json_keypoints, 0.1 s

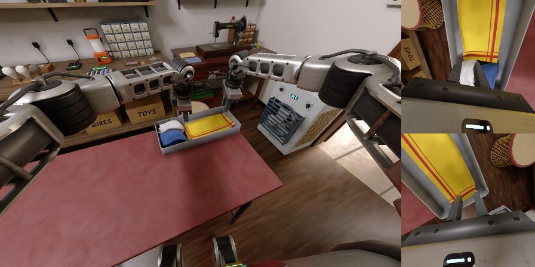R 620 -189 90, 18 8 -98, 98 -1 18, 28. L 574 -4 90, 19 1 -98, -98 0 -19, 27. Base. Camera 119 -10 456, 68 -9 -73, -13 -99 0
{"right": {"points": [598.9, -198.7, 207.9, 596.6, -189.0, 85.9, 643.7, -189.5, 94.3]}, "left": {"points": [550.4, -5.2, 208.0, 550.3, -3.8, 85.7, 596.8, -3.8, 94.8]}, "base": [0.0, 0.0, 0.000]}

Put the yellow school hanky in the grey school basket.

{"right": {"points": [575.2, -211.7, 228.3, 563.4, -203.9, 106.4, 614.3, -203.8, 112.2]}, "left": {"points": [523.1, -3.1, 229.1, 513.6, -3.0, 106.8, 564.0, -2.9, 113.4]}, "base": [-0.1, 0.0, 0.000]}
